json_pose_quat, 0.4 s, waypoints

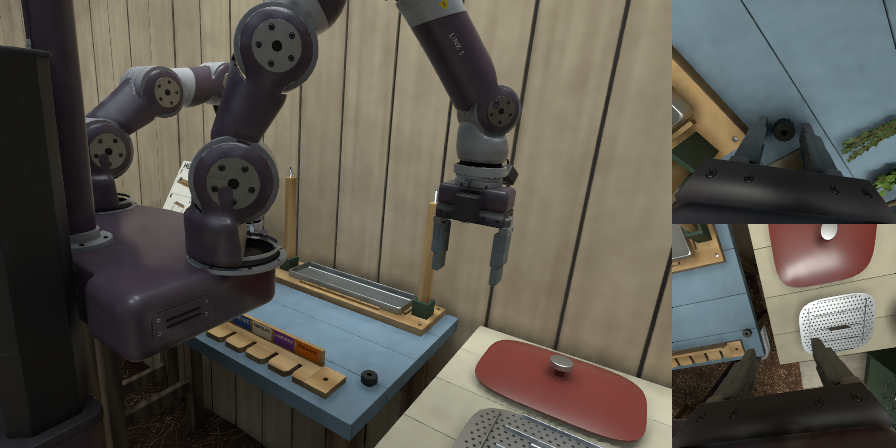R 293 -423 1063, 0 0 -100, 0 -100 0, 74. L 430 188 838, 0 1 -100, -70 71 1, 46. Base. Camera -296 -601 1277, 79 56 -26, 59 -81 5
{"right": {"position": [0.293, -0.423, 1.063], "rotation": [0.001, 1.000, 0.001, 0.001], "gripper": 0.074}, "left": {"position": [0.430, 0.188, 0.838], "rotation": [0.000, 0.381, -0.925, -0.003], "gripper": 0.046}, "base": [0.000, 0.000, 0.000]}

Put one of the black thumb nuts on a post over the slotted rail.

{"right": {"position": [0.294, -0.424, 1.063]}, "left": {"position": [0.430, 0.189, 0.839], "rotation": [0.004, 0.381, -0.925, 0.000], "gripper": 0.021}, "base": [0.001, -0.001, 0.000]}
